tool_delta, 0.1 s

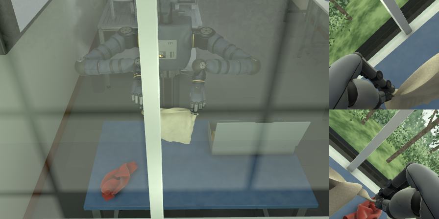R -122 961 1280, -6 95 -31, 9 -30 -95, 0, tips 16 41 125, 21 51 126, 5 40 122, -10 43 56, -22 42 51. L 127 982 1278, 0 100 0, 10 -1 99, 0, tips 12 -40 125, 24 -46 124, 6 -51 126, -10 -43 56, -22 -41 51. Base. Camera 1272, -1 60 80, 100 2 0

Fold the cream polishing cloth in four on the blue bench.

R500500501484496479500t503530486i498483493m499494496r500500500l501500501 L500500500500500500500t506469486i494512494m499514491r500500500l501501501 B500500500
